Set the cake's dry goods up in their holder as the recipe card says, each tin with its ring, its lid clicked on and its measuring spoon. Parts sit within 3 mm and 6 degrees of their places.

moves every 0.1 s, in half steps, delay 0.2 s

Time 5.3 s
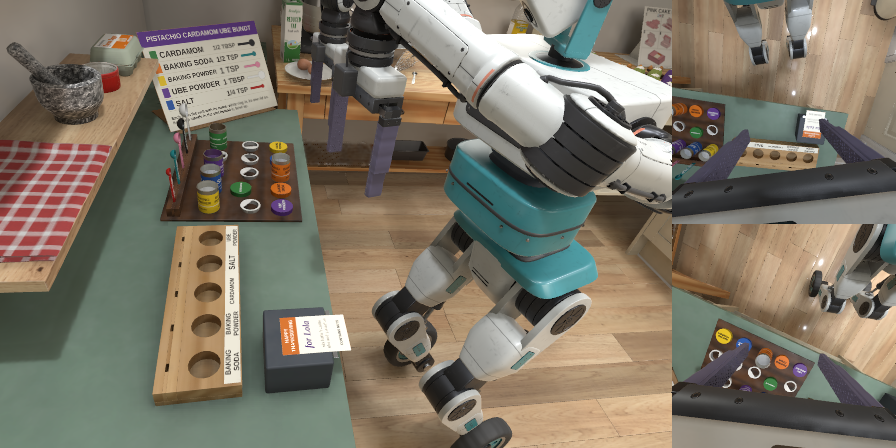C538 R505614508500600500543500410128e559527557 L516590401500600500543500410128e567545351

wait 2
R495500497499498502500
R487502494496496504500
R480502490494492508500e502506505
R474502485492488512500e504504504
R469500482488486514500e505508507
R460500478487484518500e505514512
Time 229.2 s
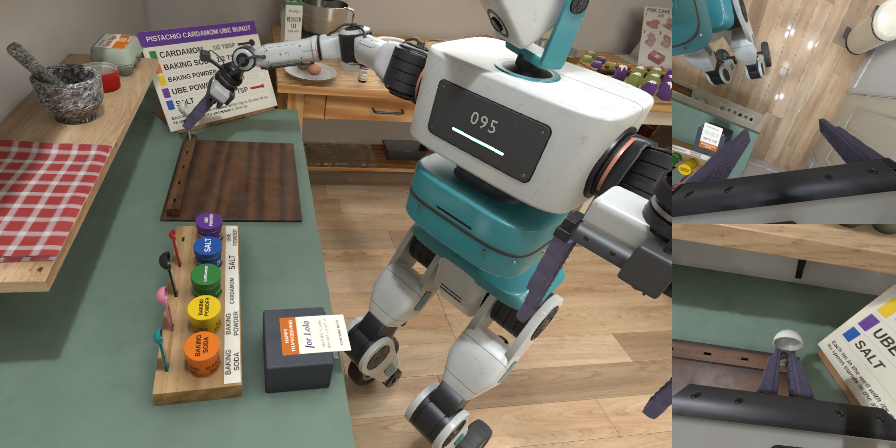C538 R406650543437577491486500599013e521580543 L576590318500600500565500424128e643553305

R513478428
R522482408e517484506
R525484396499498502500e513490504
R524484394e504492502
R525484392497498501500e498498499
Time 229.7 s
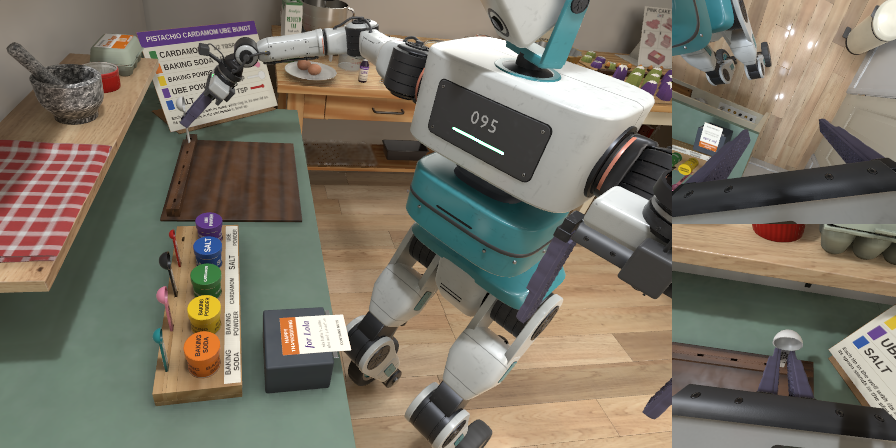C538 R409643529436577491486499599013e525577545 L576590318500600500565500424128e643553305

R523484391e490504497
R524484394499498502500
R524486394
R523484391497498501500
R524486394497496501500
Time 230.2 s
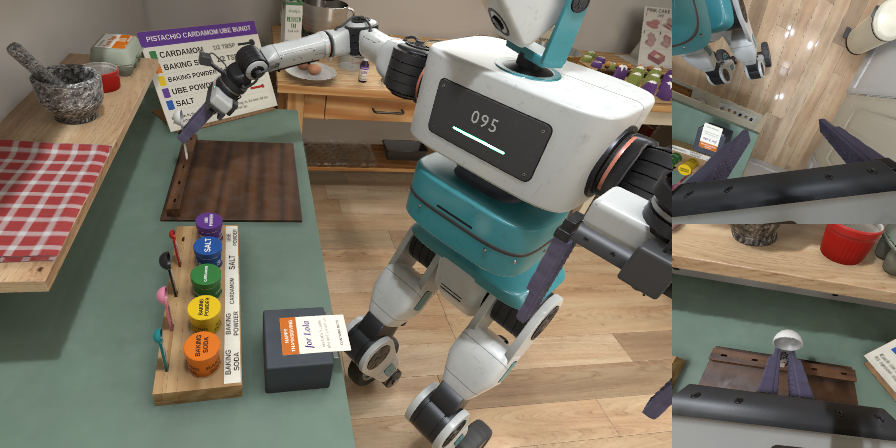C538 R416638500435575490485499599013e524576545 L576590318500600500565500424128e643553305

R524486394e447498480
R524484394500498500500e437500473
R524484394
R525488392499498502500
R525492392
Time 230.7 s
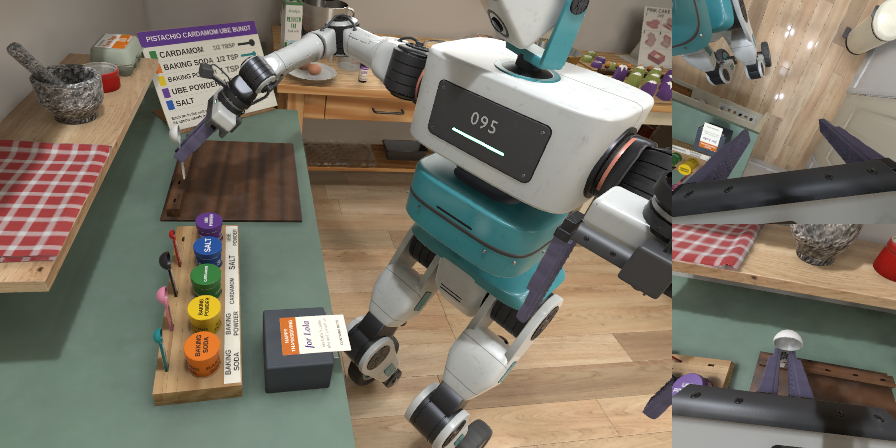C538 R423634470434574488483500598013e510576539 L576590318500600500565500424128e643553305

R524498394499498502500
R524504398
R522516412500498500500
R517528430
R509540460
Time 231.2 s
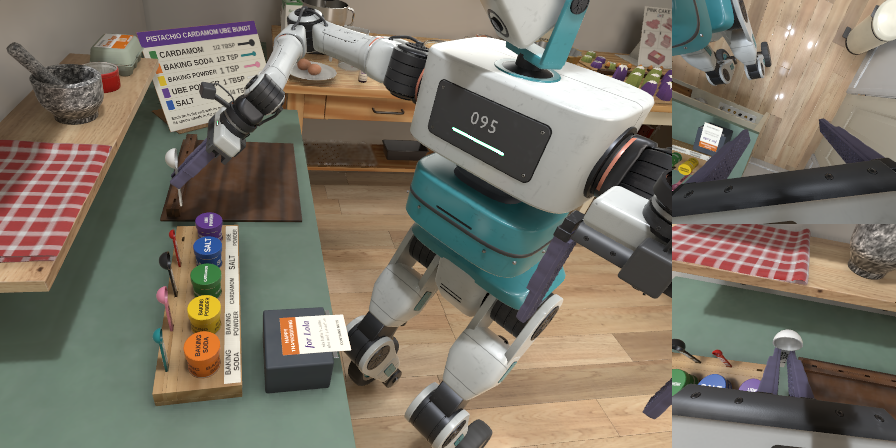C538 R430632441433573487481500598013e487570522 L576590318500600500565500424128e643553305

R504546484
R502536496e491502491
R500520500e496500494
R500508500e498500499
Re499500502
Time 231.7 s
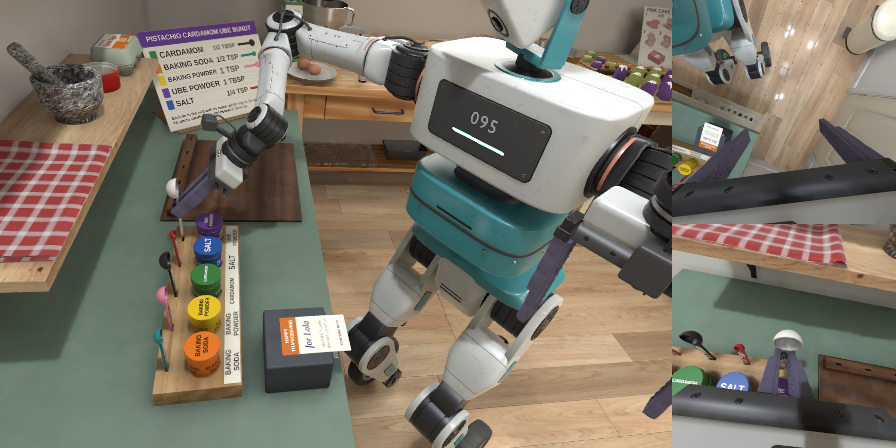C538 R432642430433573487481500598013e479570511 L576590318500600500565500424128e643553305

R500500500
hold
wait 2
R500502500
R502506501
R502510501
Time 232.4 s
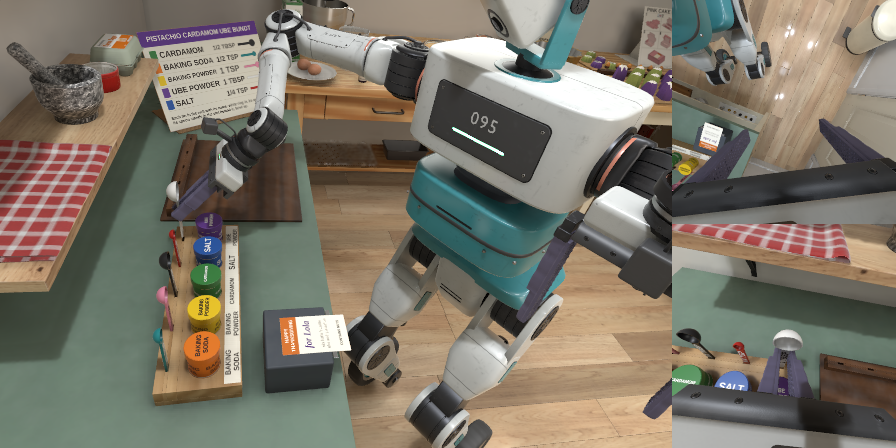C538 R432643430433573487481500598013e479570510 L576590318500600500565500424128e643553305

R502512501
R500512500
R500512500
R500510500
R500512500
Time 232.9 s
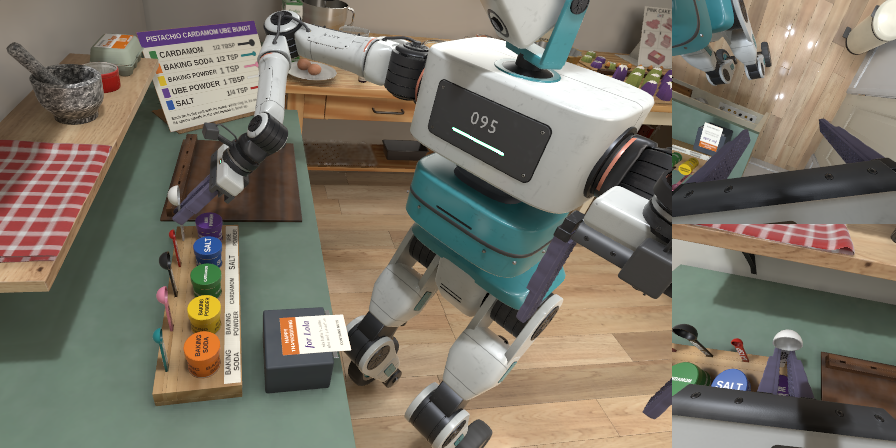C538 R432646430433573487481500598013e478571510 L576590318500600500565500424128e643553305

R500512500
R500510500
R500510500
R500512500
R500512500
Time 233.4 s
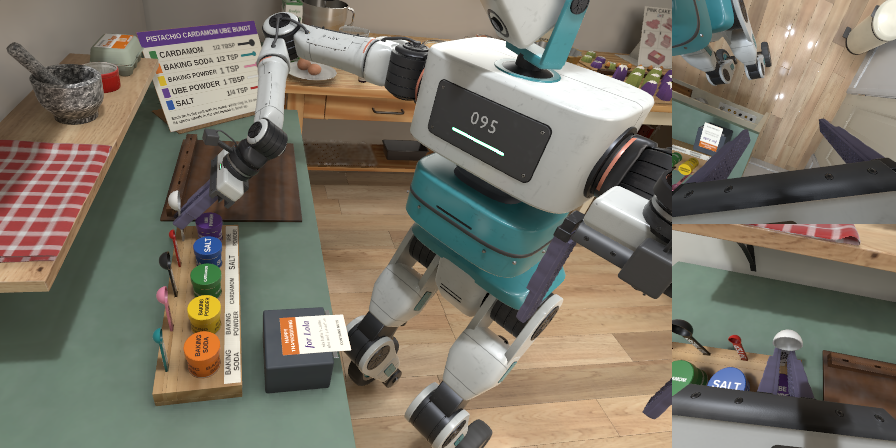C538 R432649430433573487481500598013e478572509 L576590318500600500565500424128e643553305

R500510500
R500510500
R500508500
hold
hold
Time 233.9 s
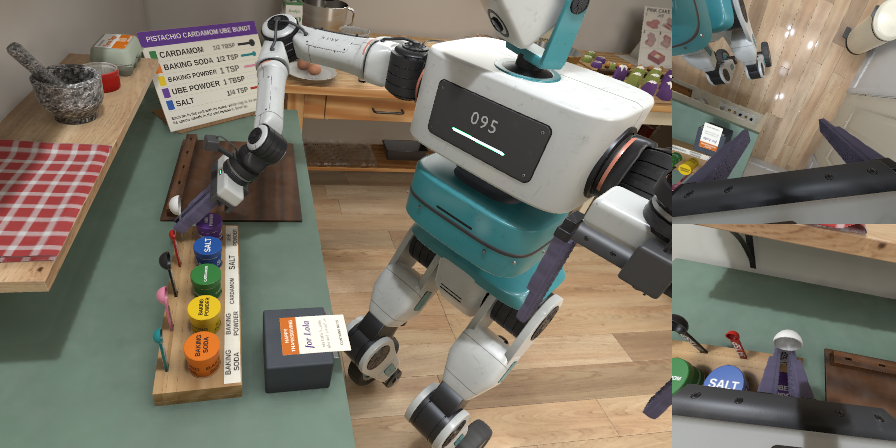C538 R432652430433573487481500598013e477572508 L576590318500600500565500424128e643553305

R498502499500500500514
hold
hold
hold
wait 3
R508490502
